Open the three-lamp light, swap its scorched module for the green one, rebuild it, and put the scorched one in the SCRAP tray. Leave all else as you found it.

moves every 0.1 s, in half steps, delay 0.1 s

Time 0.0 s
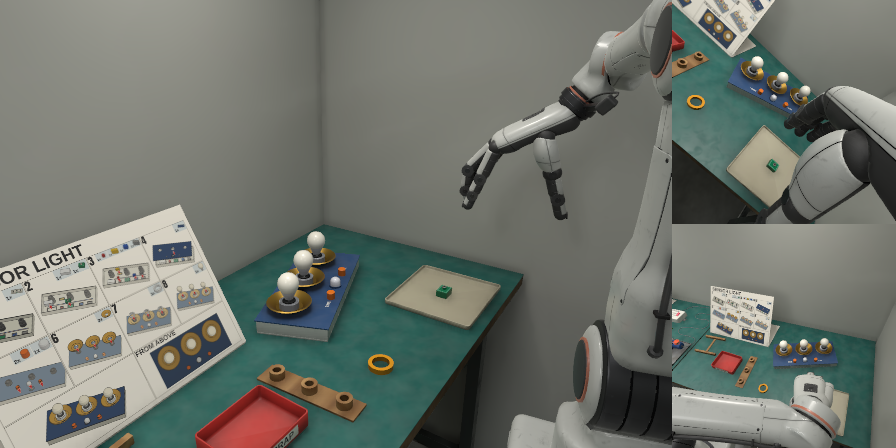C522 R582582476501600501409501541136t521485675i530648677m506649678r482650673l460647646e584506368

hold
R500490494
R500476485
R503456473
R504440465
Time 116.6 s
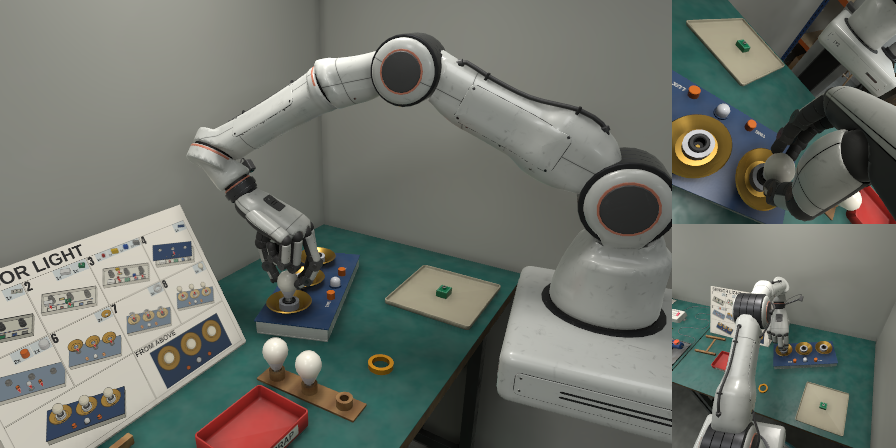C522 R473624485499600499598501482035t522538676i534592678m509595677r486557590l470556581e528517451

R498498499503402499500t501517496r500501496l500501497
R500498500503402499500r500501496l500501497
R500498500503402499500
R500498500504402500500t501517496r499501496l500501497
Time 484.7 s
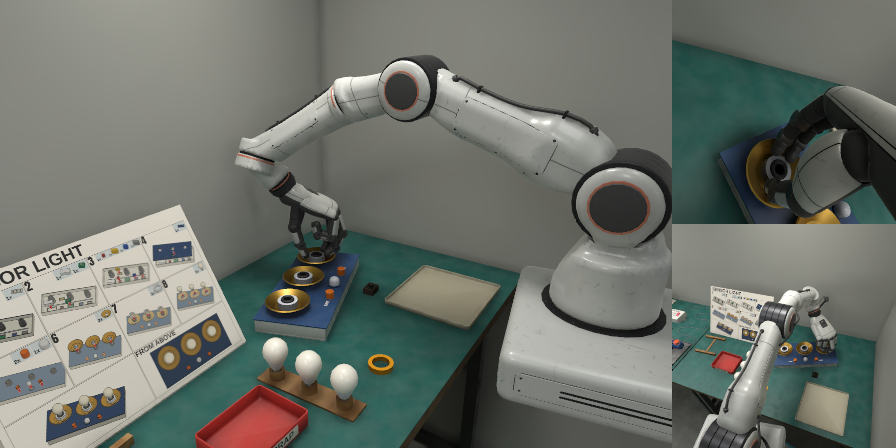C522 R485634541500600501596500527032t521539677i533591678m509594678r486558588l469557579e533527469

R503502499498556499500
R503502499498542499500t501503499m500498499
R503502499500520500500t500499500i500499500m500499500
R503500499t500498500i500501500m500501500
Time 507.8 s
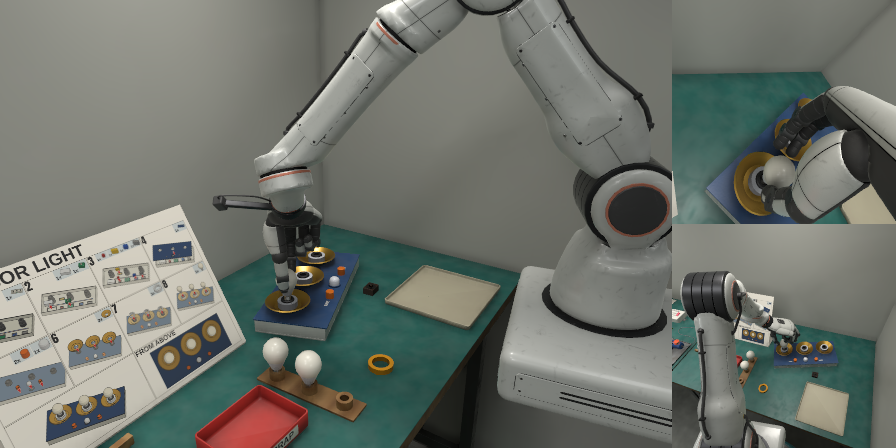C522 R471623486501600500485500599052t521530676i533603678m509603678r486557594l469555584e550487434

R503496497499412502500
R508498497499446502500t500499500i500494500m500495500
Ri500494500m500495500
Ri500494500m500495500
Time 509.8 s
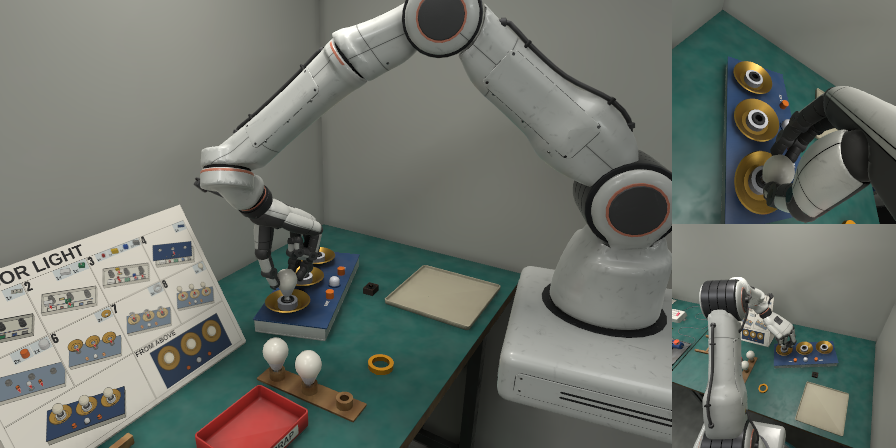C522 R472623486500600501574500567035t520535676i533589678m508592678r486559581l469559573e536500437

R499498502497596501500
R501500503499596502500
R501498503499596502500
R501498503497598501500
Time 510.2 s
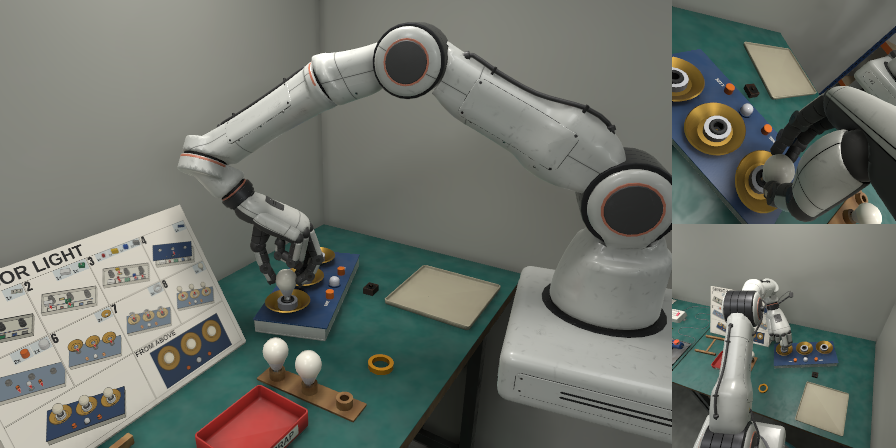C522 R472623486501600501600499500035t521536676i534590678m508593678r486560580l469560573e528514446

R501498503497598501500
R501498503499590502500t502512497i499493498m500492497r500501500
R501498503498556504500t501504499i500497499m500497499
Rt500499500i500501500m500501500r500499500
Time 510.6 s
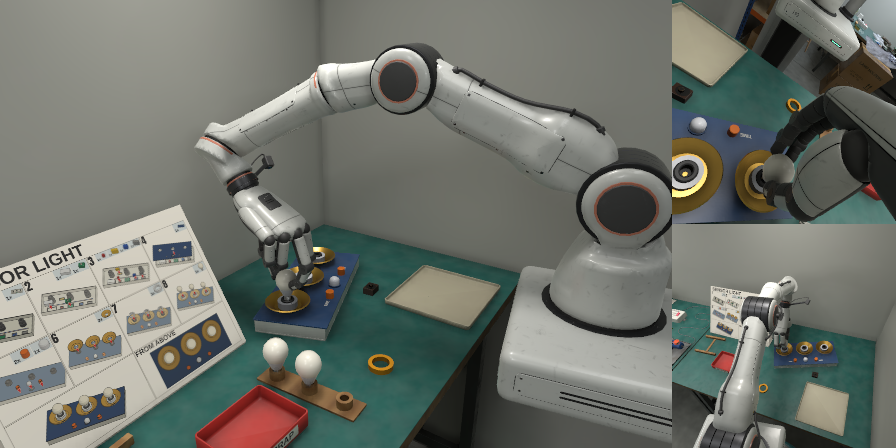C522 R473623486502600501578499437035t521536676i534591678m508594678r486561580l469560573e528522457

Rt500499500m500501500r500499500
R501498503499492502500t500498500i499502500m500501500
R501498503499458502500t500497500i500502500m500502500
R501500503502422501500t500494500i500507499m500506499r500500502l500499502
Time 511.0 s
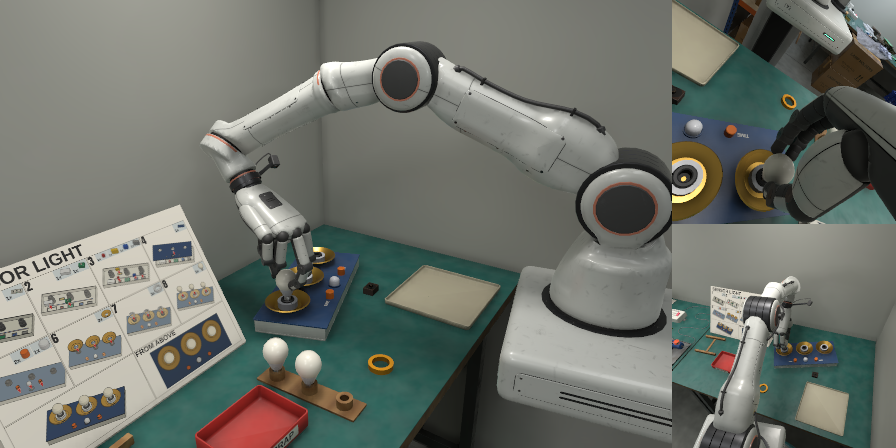C522 R473623486500600500579500439040t521534676i534593678m508596678r486560580l469560573e529522459

R500500500502408501500i500511499m500508499r500497504l500500504
R500498500502404501500t500498500i500509500m500505500r500498508l500498505
R500496500503402499500i500504500l501497508
R500496500503404499500r500500504l502497505
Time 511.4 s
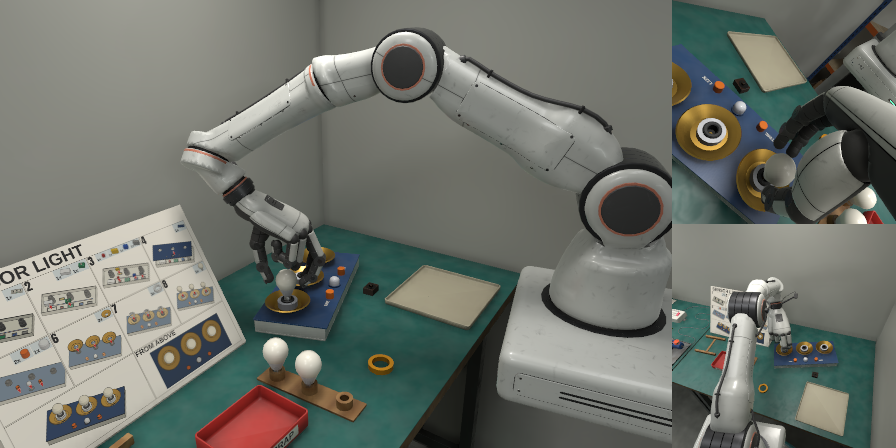C522 R472624486499600499600501505053t521529676i534604678m508604678r486557586l469558577e528516449

R500498500503404499500i500499500r500500503l501498504
R500496500503404499500r500500503l500500503
R501496498503402499500r500500503l500500503
R501496498502404501500r500500503
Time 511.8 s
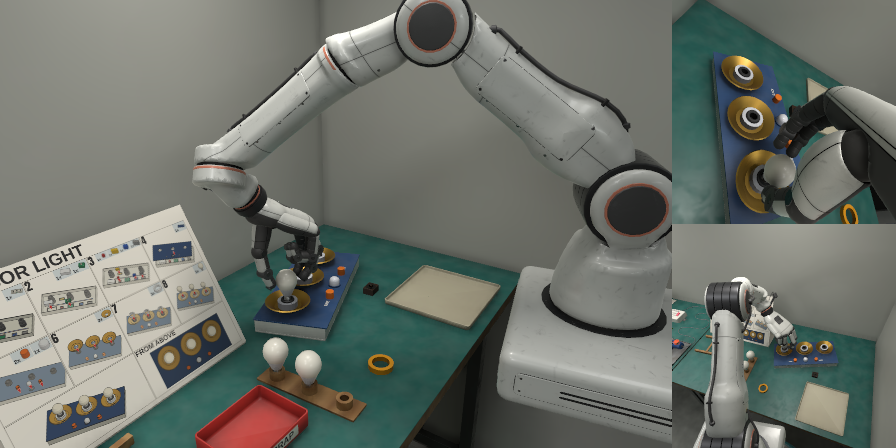C522 R471623486500600499570500571052t521530676i534603678m508603678r486557591l469556583e534503439

R501496498502404501500
R501496498502402501500
R502498496501404503500
R503498499501404503500t500502501i500498501m501497500r499500501
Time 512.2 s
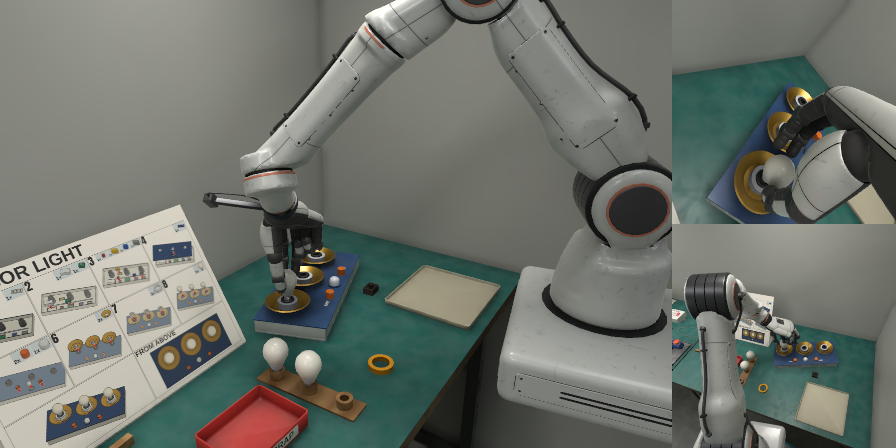C522 R471623486501600500504500600052t521530676i534603678m508603678r486557593l470556585e547490434

R503496497501406503500t500504501i500496501m501495500
R503496497499410502500t500504500i500495500m500495500
R506498496499446502500t500501500i500493500m500495500
Ri500493500m500495500
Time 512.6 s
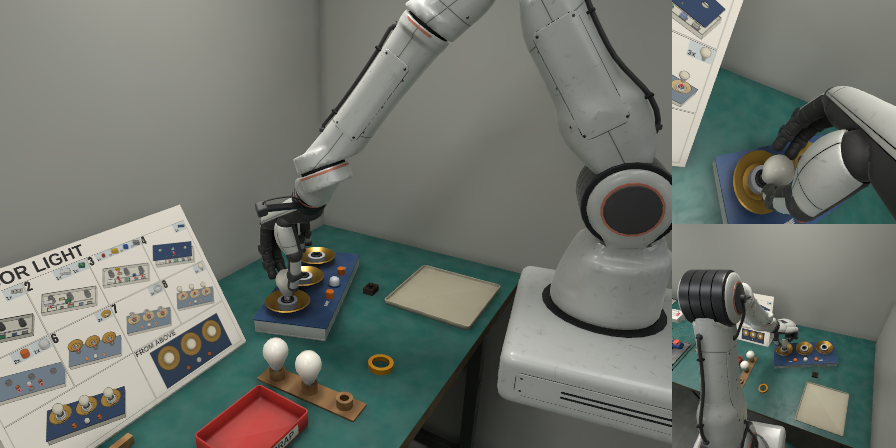C522 R471623485501600501441500580045t521532677i534599678m509598678r486557594l469556585e559482437

Rt500499500i500494500m500495500
R502498501499500502500i500493500m500495500
R503498499t500502500i500498500m500499500
Rt501508499i499496499m500498499r500500499l501500499
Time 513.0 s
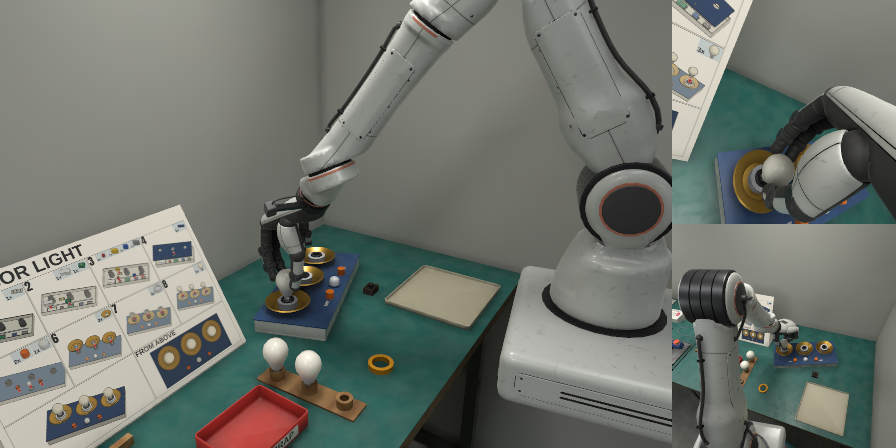C522 R471623485500600500438500579040t521532677i534592679m509593678r485557594l469556585e560482437

R503498499500508500500t501515497i499493497m500495497r500500496l501500496
R502498501500540500500t501519495i498489496m499491496
R501498503500576500500i498490497r500500496l501501496
R501498503500594500500t502519496i498489497m500491497r500500496l501501496
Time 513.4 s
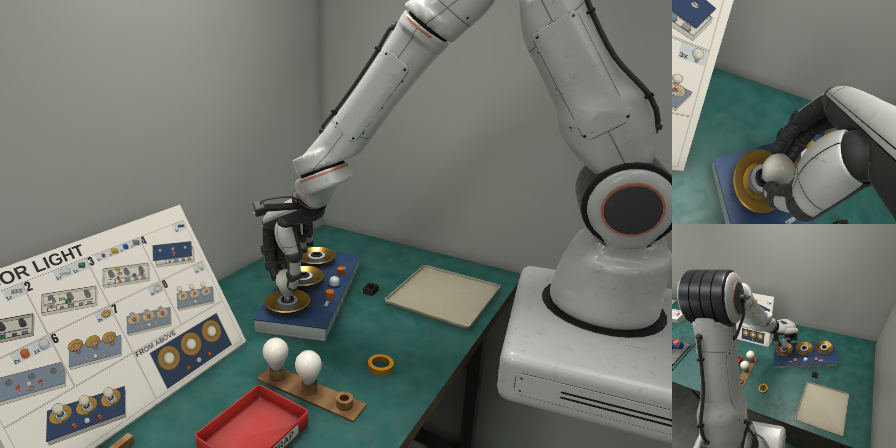C522 R471623485500600500456500590036t521535676i534592678m509592677r486557590l470556581e559482436

R502498501500598500500m500492498r500501496
R502498501501596498500r500501496l500501497
R500498500501596498500r500501496l500501497
R502498501499596497500
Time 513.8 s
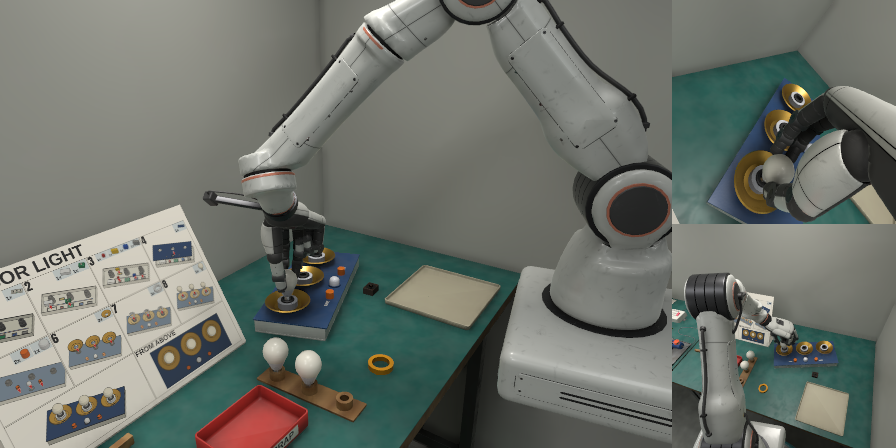C522 R472623486499600500528500596035t521535676i534591678m509592678r486558585l470557577e546490434

R501498503498598499500r500501496l500501497
R501498503498596499500
R501498503498596499500
R501498503500596500500r499502499l500501498
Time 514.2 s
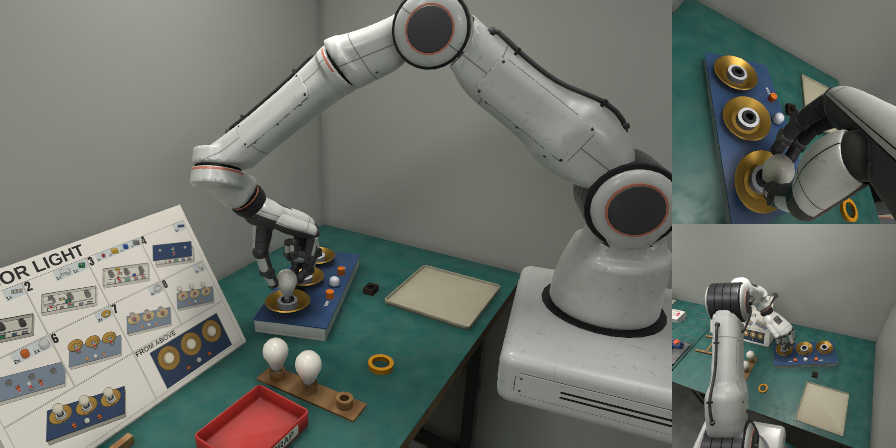C522 R472624486500600501585499552035t520535676i534591678m509592678r486558581l469559574e533504439

R502498501499596502500
R501498503499596502500
R501498503497598501500r500502499
R501498503497596503500
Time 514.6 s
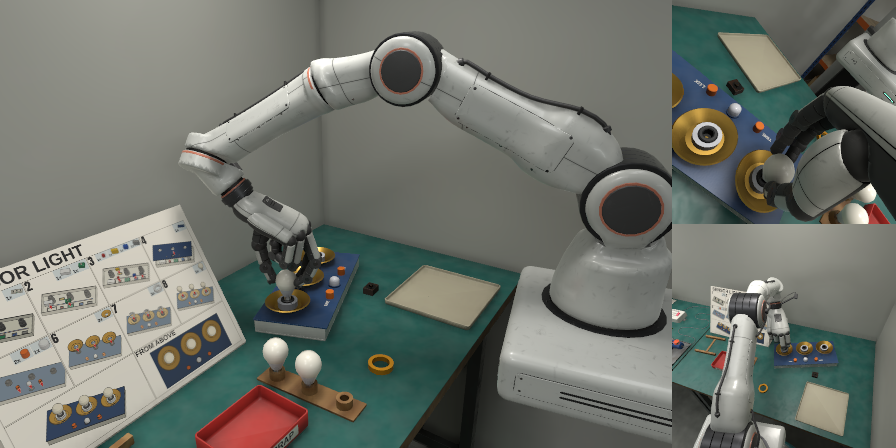C522 R472624486501600501598499482035t520536676i534591678m509592678r485560580l469560572e527518449

R503498503498590504500t502514497i499492498m500493498r500501499
R503496503499558502500t501505499i499497499m500498499r500499500
Rt500499500i500501500m500501500
Rt500499500i500501500m500501500
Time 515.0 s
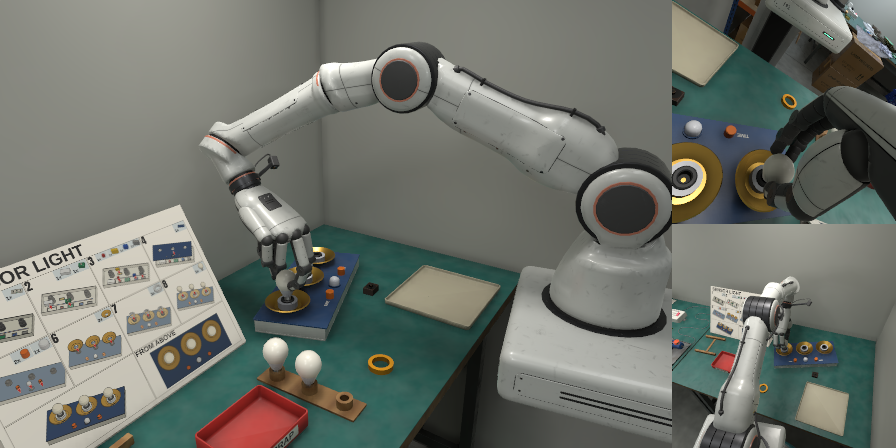C522 R473624486501600501576499434037t520535677i534592678m509593678r486561580l469560572e529522458

R501498503499492502500t500498500i500501500m500501500
R501500503499460502500t500497500i500502500m500502500
R501500503499424502500t501495500i500507500m500506500r500499502l500499502
R500498500502406501500t501495500i499509500m500509499r500496505l500499504
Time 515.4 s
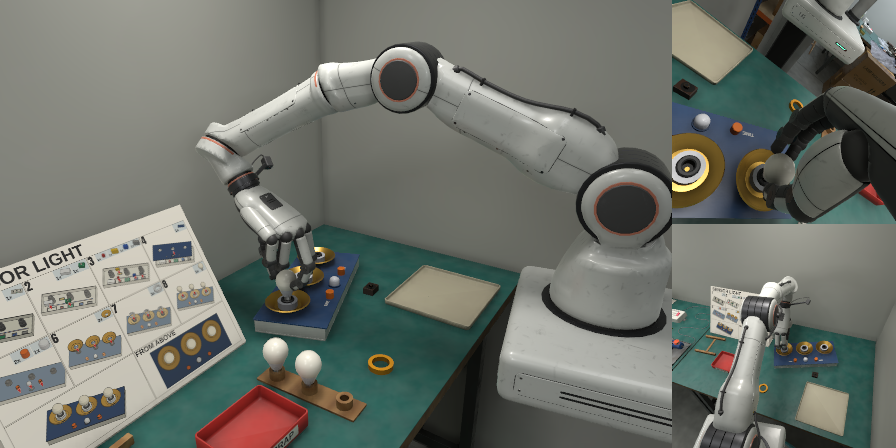C522 R472624486500600500587500451042t520532677i534595678m508597679r486560580l469560572e528522457

R498498499503402499500t501498500r500498509l502496506
R498498499503402499500m500503500r500499506l501498507
R500498500503402499500m500499500r500500504l501499503
R501496498503404499500r500500503l500500502
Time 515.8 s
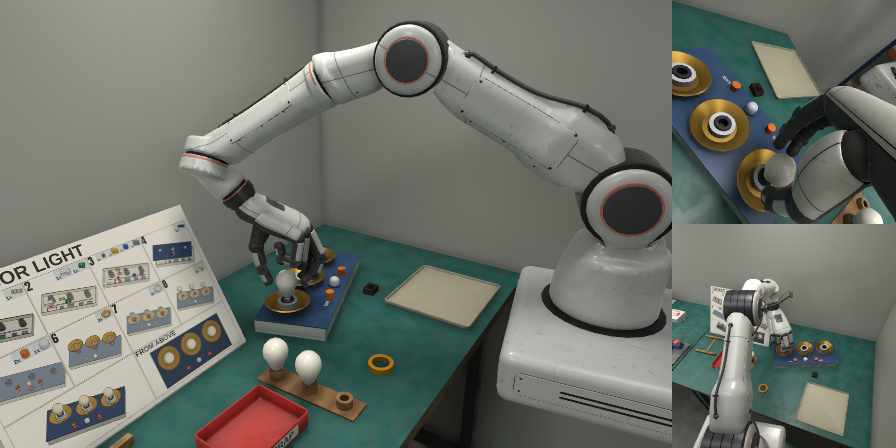C522 R472624487500600499597501523053t521529676i534603678m508605678r486557588l469556579e528514446

R501496498503404499500r500500503l500500502
R501496498502404501500r500500503
R501496498502404501500r500500503l501500502
R501496498502404501500l501500502
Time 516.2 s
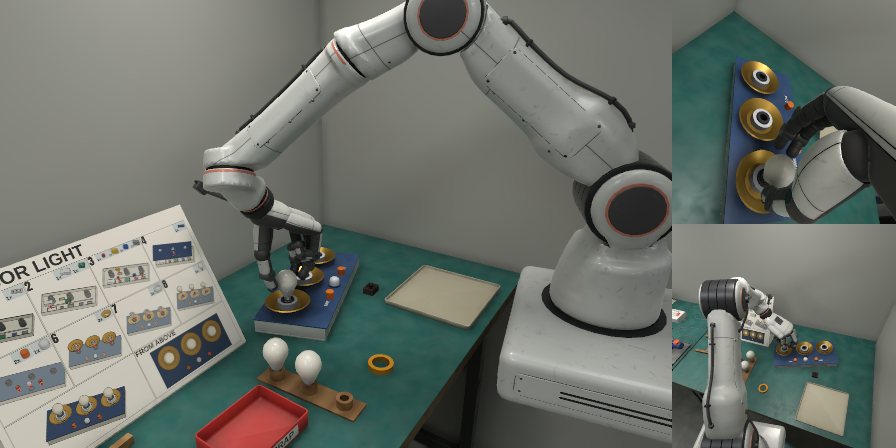C522 R471624486500600499556500583053t521529676i533603678m508603678r486557592l469556582e537499437

R502498496502404501500r500500502l501500502
R503498497502404501500
R503498499501404503500t500503500i500496500m501498500l500499501
R502496496501404503500t500505500i500494500m501495500
